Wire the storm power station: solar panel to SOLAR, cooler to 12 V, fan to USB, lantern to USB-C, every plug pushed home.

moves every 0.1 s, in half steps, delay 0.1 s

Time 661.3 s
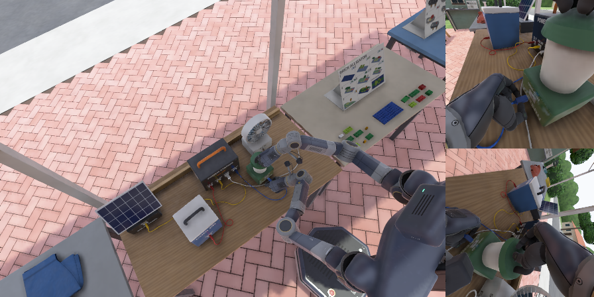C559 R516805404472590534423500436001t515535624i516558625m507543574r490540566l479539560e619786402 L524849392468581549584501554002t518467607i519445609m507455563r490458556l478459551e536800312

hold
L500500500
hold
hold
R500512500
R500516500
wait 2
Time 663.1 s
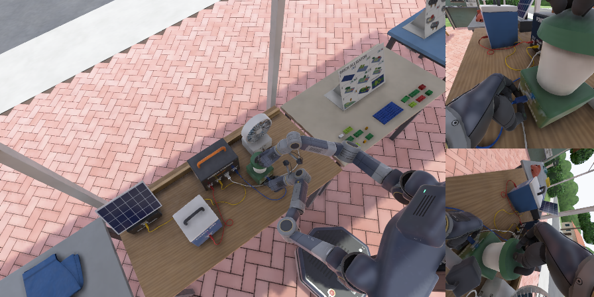C559 R516805403472589535423500436001t514535625i516559626m507543574r490540566l479539560e619787402 L523849394468581550584500554002t517467607i519445609m507455563r490458556l478459551e537799312

Rt504500500
Rt505500500
hold
hold
hold
Rt505501501 L497500506
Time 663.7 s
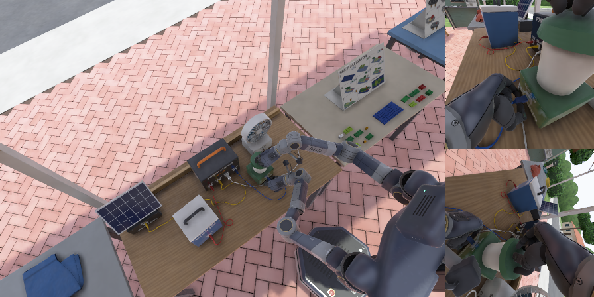C559 R516805403471589534423500436001t514534624i516558625m507543574r490540566l479539560e619787402 L522850394468581550584500554002t517467607i519445609m507455563r490458556l478459551e536799312

L496498507
L496500507
Rt506501500 L494502506
Rt506500500
L496498507
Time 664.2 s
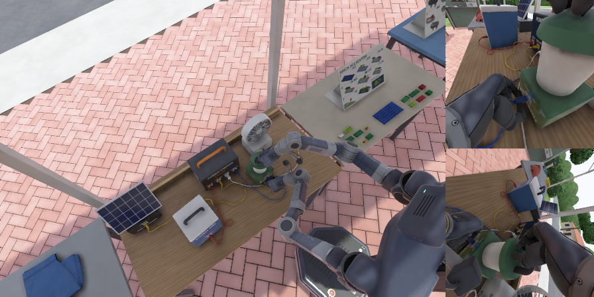C559 R516805404472589535423500436000t514535625i516559626m507543574r490540566l479539560e619787402 L522850394468581550584500554002t516467607i519445609m507455563r490458556l478459551e537799312

L496500507
hold
hold
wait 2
L499502501
Ri500499500 L501502496
